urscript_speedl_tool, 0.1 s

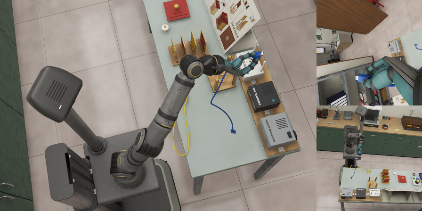R 229 1072 575, 83 -20 52, 42 84 -35, 7, tips 12 29 104, 20 48 106, 5 49 106. Base. Camera 1705, -7 93 36, 100 8 0

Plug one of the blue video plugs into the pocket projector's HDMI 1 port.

speedl(in_tool([0.000, 0.000, 0.000, 0.00, 0.00, 0.00]), a=5)
rq_move(255)
set_thumb([0.000, 0.000, 0.000])
set_index([0.000, 0.000, 0.000])
set_middle([0.000, 0.000, 0.000])
set_base([0.000, 0.000, 0.00])
